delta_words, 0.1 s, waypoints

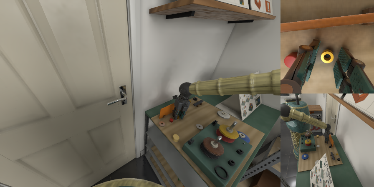R 282 527 490, 0 100 1, 99 0 13, 38. Camera 562, 0 56 83, 100 0 0

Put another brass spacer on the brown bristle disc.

R down 1 cw 1
